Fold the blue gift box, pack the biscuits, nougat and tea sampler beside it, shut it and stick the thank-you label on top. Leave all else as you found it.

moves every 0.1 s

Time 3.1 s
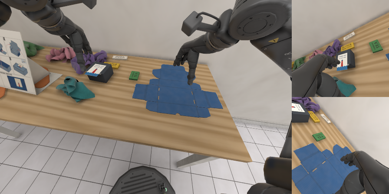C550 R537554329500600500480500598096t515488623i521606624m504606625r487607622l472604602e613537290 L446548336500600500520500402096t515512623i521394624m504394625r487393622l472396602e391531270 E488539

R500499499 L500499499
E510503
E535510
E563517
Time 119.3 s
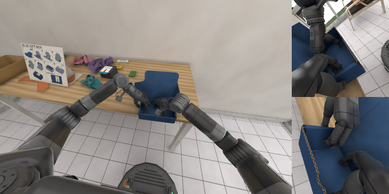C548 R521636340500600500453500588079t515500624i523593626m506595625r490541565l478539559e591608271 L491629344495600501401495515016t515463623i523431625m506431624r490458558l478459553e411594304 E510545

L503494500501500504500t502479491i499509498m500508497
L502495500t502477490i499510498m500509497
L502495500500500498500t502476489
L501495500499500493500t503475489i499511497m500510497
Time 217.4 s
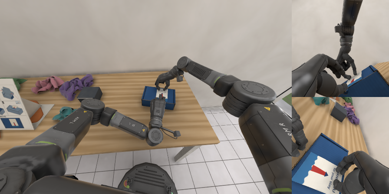C548 R527618376500600500404500529020t516530624i523565625m506565625r490540565l478539559e578560301 L520613344516552584490585449020t515471625i523436625m506435625r490460566l478461560e435592313 E510545

R497492481t499494501i500505500m500505501 L454486505494503501500t500515500i500485500m500485500e448479499
R493494466t500495500l501500501e535488488 L455486504495503501500t500516500i500484500m500484500e449475496
R496503470 L457486507495503502500e449473492
R499510485 L459486513494503502500e449471488
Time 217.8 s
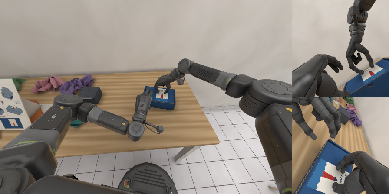C548 R526617366501600500404500529031t515524624i523570625m506570626r490540566l479539560e589556297 L502608346519559579486581443056t514489625i524417625m506417625r490460566l478461560e414582311 E510545

R499511497 L460487520494503502500e450469485
R500505500t500498500i500502500m500503500 L461487525494503501500e454468481
R501498499t500498500 L463488527494503501500e459470479
R501492497i500503501m500505501 L464487528494503502500e463472477
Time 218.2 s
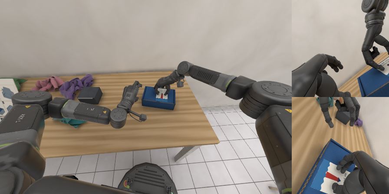C548 R525619366500600500404500529033t515522624i523571625m506570625r490540566l479539560e589557297 L486604356521566572481575437060t515491625i524416625m506415625r490460566l478461560e395570304 E510545

R498491484m500504501 L464487528494503502500e467474476
R495495469m500501500 L464486526494503501500e473476476
R496505471m500499500 L464487527494503501500
R499511486 L465487527495503502500
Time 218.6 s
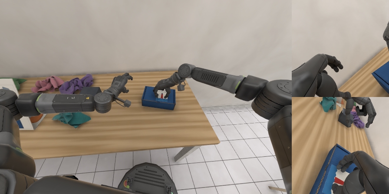C548 R524618357500600500404500529037t515521624i523573626m506573625r490540566l479539560e595554293 L471599368522573565477569431060t515491625i524416625m506415625r490460566l478461560e382560294 E510545

R501510498i500499499 L465488528495503502500
R501504500t500498500i500502499m500502500 L466488528495503501500
R502494500m500504501 L478491518496502501500
R502482500m500504501 L492495506
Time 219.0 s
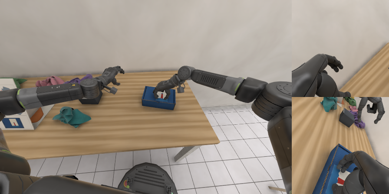C548 R524619356500600500404500529039t515520624i523574625m506573625r490540566l479539560e596555293 L458595378523577559473563428060t514491625i524416625m506415625r490460566l478461560e377555288 E510545

R501473500
R503472498t500497501i500502501m500502500 L501498498
R519477496502506502500t500492500i500508500m500507499e519486488
R539481494503514505500t500491500i500509500m500509500e537486474
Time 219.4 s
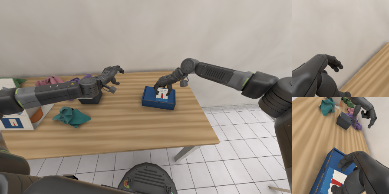C549 R526609356500600501405499531047t515516625i523578626m506578625r490540566l479539560e599549291 L458595378523578559473563427060t515491625i524416625m506415625r490460566l478461560e377555287 E510545

R552484493504519506500
R554484493505519506500m500503500
R552485493504518506500
R551484493504519506500e533494461
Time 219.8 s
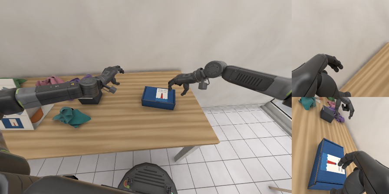C548 R547603354492599508417489555060t515510624i523584625m506585625r490540566l479539560e616547276 L457595378523578559473563427060t515491625i524416625m506415625r490460566l478461560e377555288 E510545

R551484493504519506500e530494459
R551484493505519506500e527496458
R552484493504518506500e523498459
R549486493504517506500
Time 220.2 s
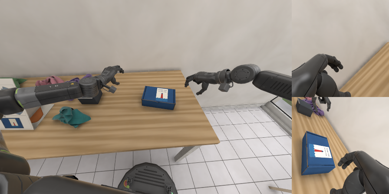C548 R568596352487598517436478574060t515510624i523584625m506585625r490540566l479539560e628545258 L457595378523578559473563427060t515491625i524416625m506415625r490460566l478461560e377555288 E510545

R533490496503512504500
R513496498
hold
hold
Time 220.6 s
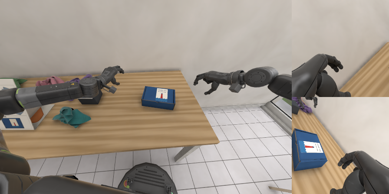C548 R576594351485597522445474580060t515510624i523584625m506585625r490540566l479539560e630545252 L457595378523578559473563427060t515491625i524416625m506415625r490460566l478461560e377555288 E510545

hold
hold
hold
hold
